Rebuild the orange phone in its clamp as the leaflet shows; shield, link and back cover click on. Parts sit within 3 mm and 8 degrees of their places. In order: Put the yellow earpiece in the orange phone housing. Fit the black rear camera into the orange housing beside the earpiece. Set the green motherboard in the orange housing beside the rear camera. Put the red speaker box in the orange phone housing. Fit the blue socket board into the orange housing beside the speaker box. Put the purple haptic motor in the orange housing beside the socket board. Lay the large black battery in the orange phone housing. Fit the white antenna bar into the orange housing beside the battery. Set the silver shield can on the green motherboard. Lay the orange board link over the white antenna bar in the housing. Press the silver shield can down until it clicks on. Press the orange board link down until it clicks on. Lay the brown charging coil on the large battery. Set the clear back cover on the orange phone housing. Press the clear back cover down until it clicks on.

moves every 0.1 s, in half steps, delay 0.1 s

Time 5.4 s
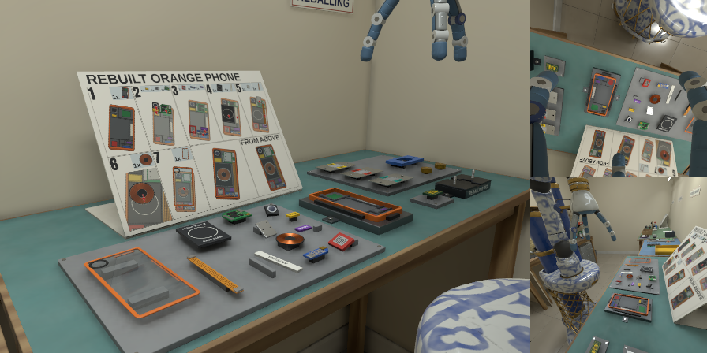C515 R557495406500600500410500456142t500418647i571541647m429541647e583431329

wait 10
R497504501500504500500
R492510502500510500500t500503500i498499500m502499500
R485520505500518500500t500508500i493496500m507496500
R479528508500524500500t500512500i490494500m510494500
R476532509500530500500t500510500i491495500m509495500
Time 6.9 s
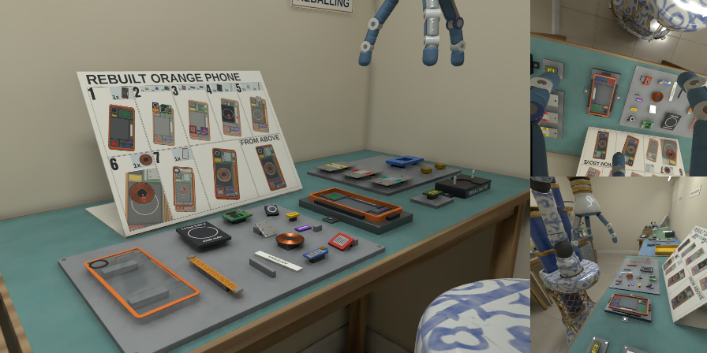C515 R555497406500600499407500464140t500422647i568539647m432539647e582432330

R474534508500532500500t500508500i491495500m509495500
R472536509500534500500t500506500i491495500m509495500
R471536510502534501500t500505500i491495500m509495500
R473536510502534501500t500506500i491495500m509495500
R473534510500534500500t500507500i491495500m509495500
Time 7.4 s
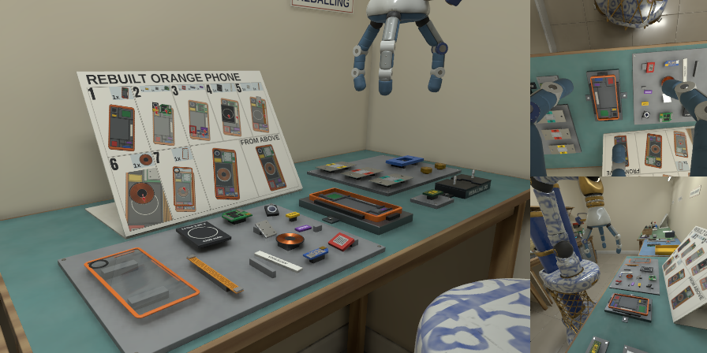C515 R547507409500600499400500494108t500436647i553531647m447531647e580432335

R473536510500532500500t500507500i491494500m509494500
R471536510502532501500t500508500i491494500m509494500
R473534510502534501500t500508500i490494500m510494500
R473534510500534500500t500508500i490494500m510494500
R473536510500532500500t500508500i489494500m511494500
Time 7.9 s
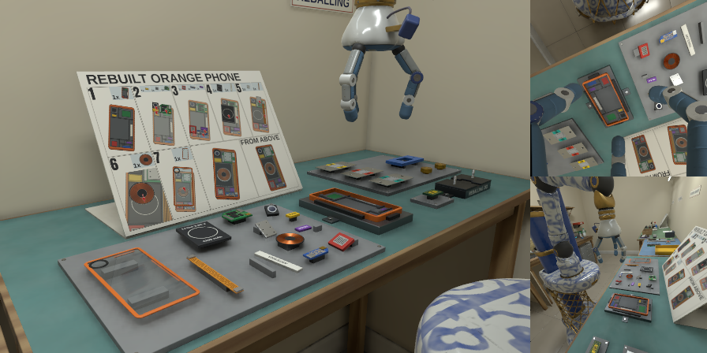C515 R540517411500600500404500527080t500447647i540523647m460522647e576434342

R473536510502532501500t500510500i489494500m511494500
R473536510502534501500t500512499i488494499m512494499
R473536510501534503500t500512499i488494499m512494499
R473536510499534502500t500513500i489494500m511494500
R472534509500532500500t500512500i490494500m510494500
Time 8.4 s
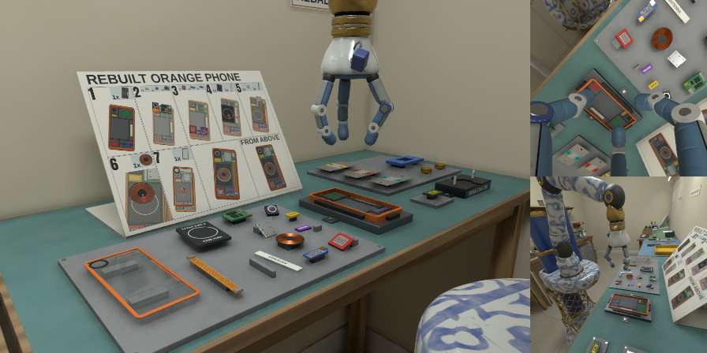C515 R532528414500600500417500556045t500463646i523514647m477514647e571436349

R471536510502532501500t500512500i496497500m504497500
R473536510502534501500t500512500i495497500m505497500
R473534510500534500500t500511500i497498500m503498500
R473534510500534500500t500507497i487493494m513493494
R473536510502532501500t500501500i499499500m502499500
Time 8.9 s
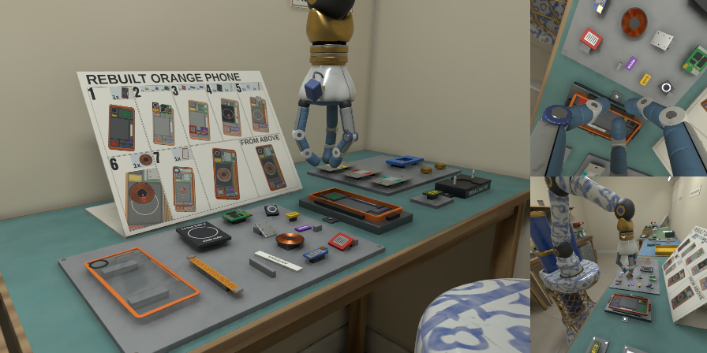C515 R524538417500600499440501580017t500482647i514508647m486508647e564440356

R474536508502532501500t500504499i495497498m505497498
R473536510502534501500t500514494i485491490m514492490
R473536510502534501500t500501501i503502501m496502501
R473534510502532501500i506504503m494504503
R477530507500528500500
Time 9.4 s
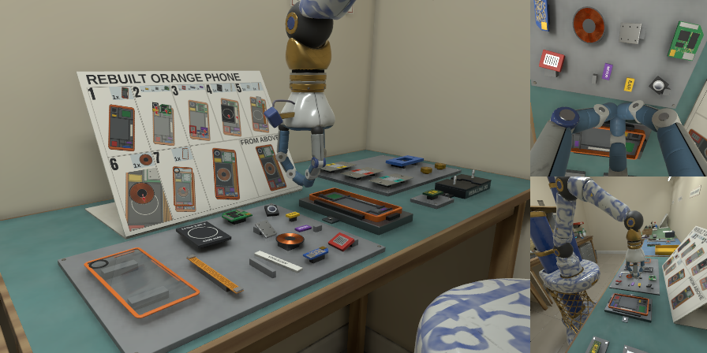C515 R517548419500600500469500595000t500490644i506502643m494503643e556445361

R484528504500520500500
R489524503502512501500
R496516502
R500510500
hold
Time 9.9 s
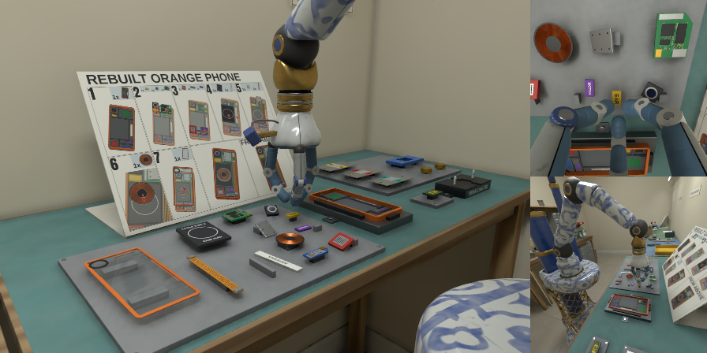C515 R512555421500600500485500599012t500486647i512507646m488507646e551449364

hold
hold
R500504500
R500510500497502501500
R500514500
R501514498
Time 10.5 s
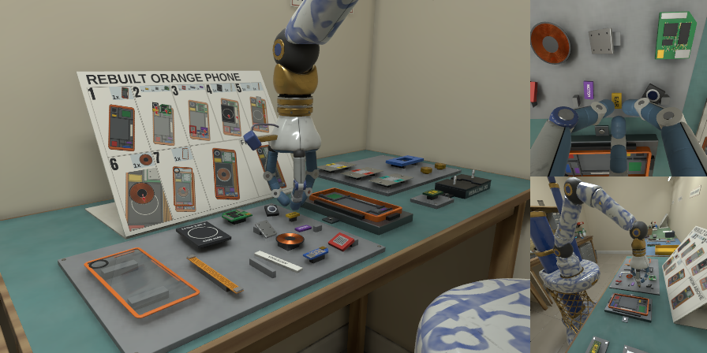C515 R512557421500600500486500599012t500486647i512507646m488507646e551450365

R501512498
R500510500
hold
R500502500
Rt500503500i498499500m502499500
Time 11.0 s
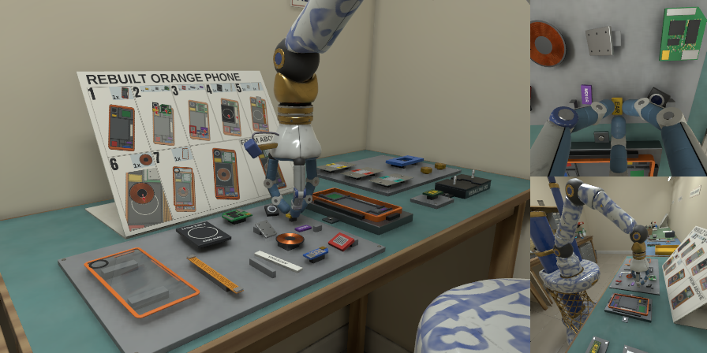C515 R513560420500600499486501599012t500486647i512507646m488507646e550451366

Rt500505500i496498500m504498500
R500500500t500505500
Rt500506500i496498500m500499500
Rt500506500i495497500m499500500
Rt500502499i498499499m502499499
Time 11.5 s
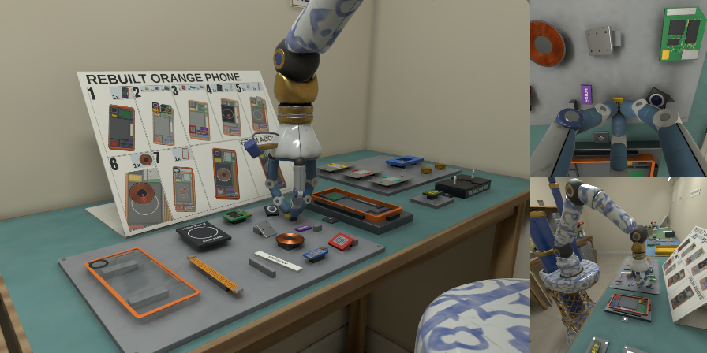C515 R513560420500600499486501599005t500490647i510506647m490506647e550451366

Rt500504497i494495496m507497497
Rt500505496i493494494m508495496
hold
Rm507496496
hold
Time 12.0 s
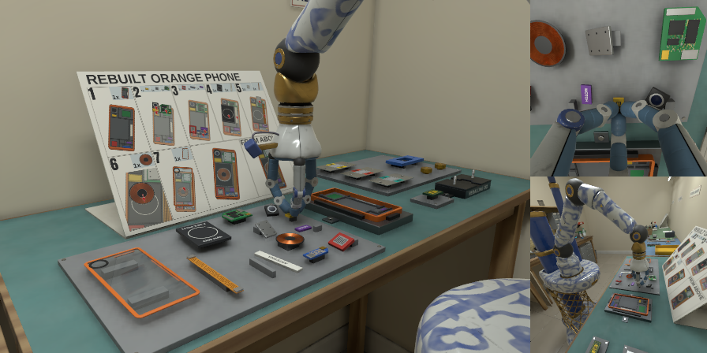C515 R513560420500600499486501599003t500491647i508507647m492504646e550451366

hold
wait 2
R500500500
hold
R500498500t500505498i495494497m504498498
R500496500t500504498i496495497m503499498
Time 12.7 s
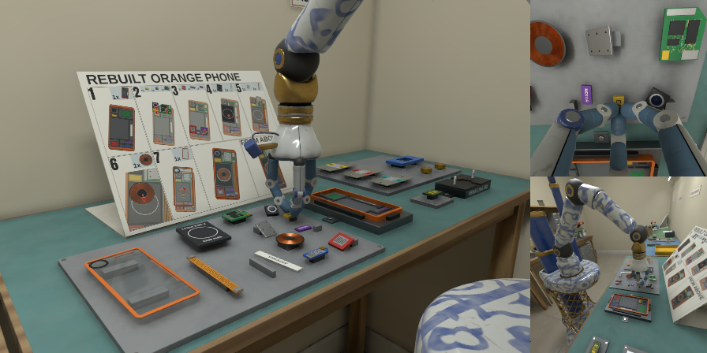C515 R513560420500600499486501599002t500491647i507507646m493504645e550451366

R500490500
R502484501
R510476511500498500500
R519472523500494500500
R537480543500490500500
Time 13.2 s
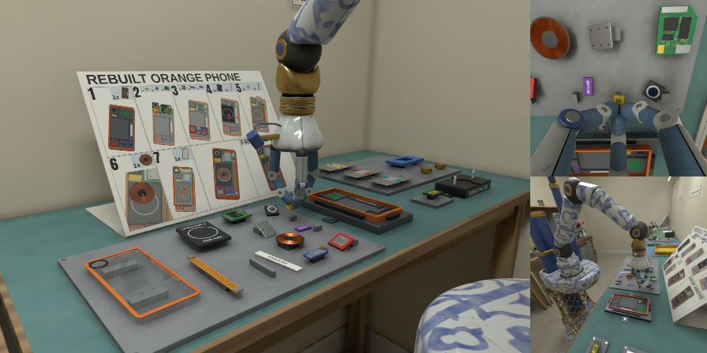C515 R514556422500600499485501599002t500491647i507507646m493504645e552450365

R554488562501488498500
R563496570501486498500
R562502567500486500500
R546510551500490500500
R526514530500494500500
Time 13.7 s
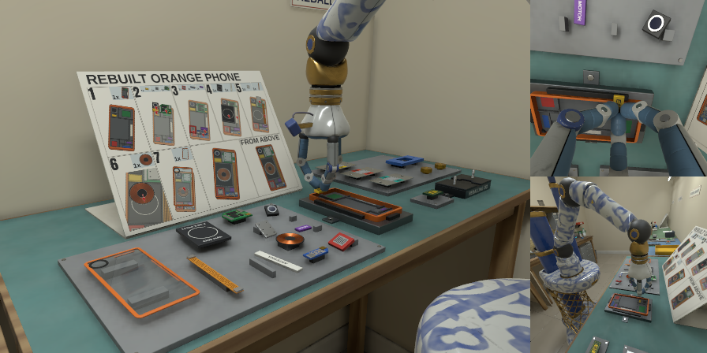C515 R529554440500600499472501596002t500491647i507507646m493504645e558453375

R511512513
R504510505
hold
hold
hold
R501500498500502500500
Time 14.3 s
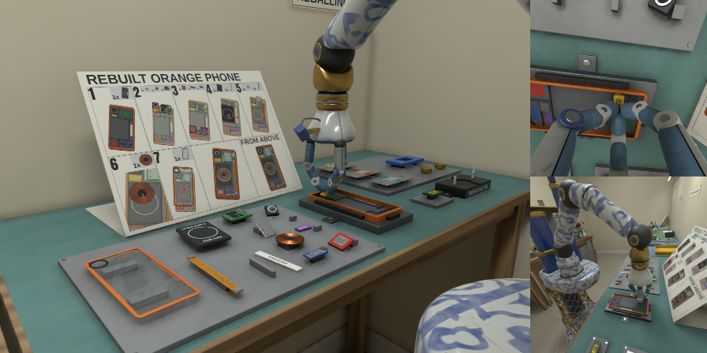C515 R531557442500600499471501596002t500491647i507507646m493504645e558455377

R503502499500504500500
R500504500
R500506500
R498506499
R498506496
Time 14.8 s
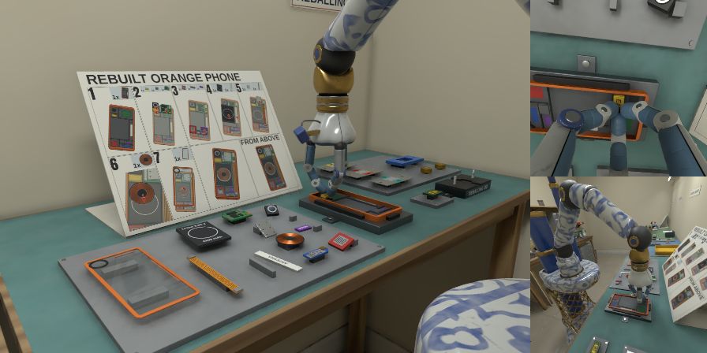C515 R531558442500600499473501596002t500491647i507507646m493504645e558455377

R498506496
R498506499
hold
R500502500
Ri496494497m504498498
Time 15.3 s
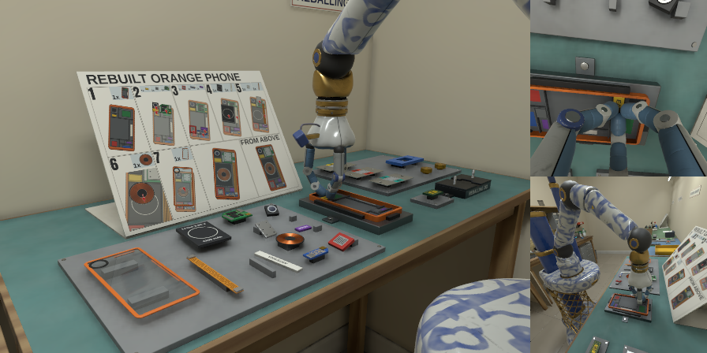C515 R531559442500600499473501596002t500491647i507507646m493504645e558455377

R500502500i496495498m503498499
hold
hold
hold
Rt500503498i497495497m502499498
Rt500500499i501497499m499501500
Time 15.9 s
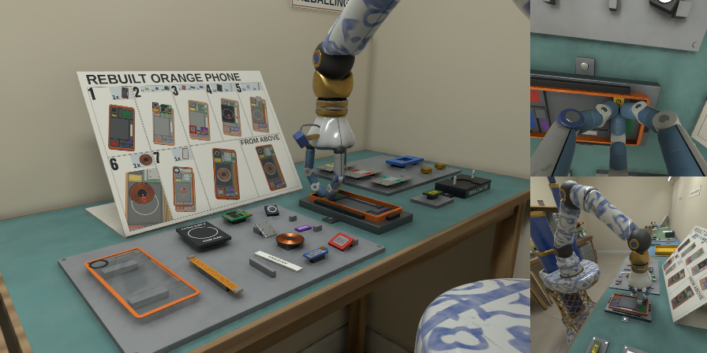C515 R531559442500600499473501596002t500491647i507507647m493504646e558456377

Rt500495500i505500500m495503501
Rt500494500i506501500m494504501
Ri505502500
hold
hold
